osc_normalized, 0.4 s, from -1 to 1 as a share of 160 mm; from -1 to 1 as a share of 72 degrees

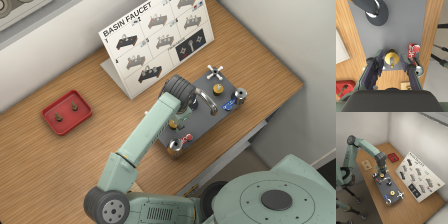R 531 -87 114, 0 0 -100, -100 8 0, 44. Base. Camera 222 269 1328, 27 -28 -92, -64 -77 5

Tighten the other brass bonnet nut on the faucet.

[0.000, 0.000, 0.000, 0.001, 0.001, -0.124, 0.60, 0.000, 0.000, 0.000]
